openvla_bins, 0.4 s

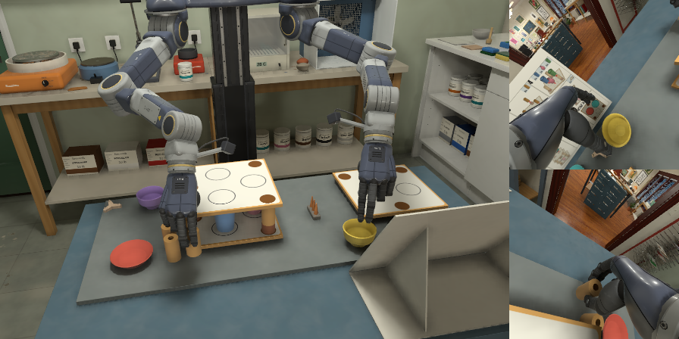R -137 144 863, 3 88 48, 0 48 -88, 26, tips 15 26 124, 23 67 126, 6 67 126, -10 40 59, -21 40 53. L 252 77 902, 3 87 48, 24 -48 85, 95, tips 15 8 124, 23 -102 126, 7 -102 125, -10 -40 66, -22 -39 59. Base. Camera 649, -3 -88 -48

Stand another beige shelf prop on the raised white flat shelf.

168 73 130 128 128 128 30 128 128 128 128 128 128 128 128 128 128 129 126 128 129 127 128 128 128 128 128 128 250 128 128 128 128 128 128 128 128 128 128 128 128 128 128 128 128 128 128
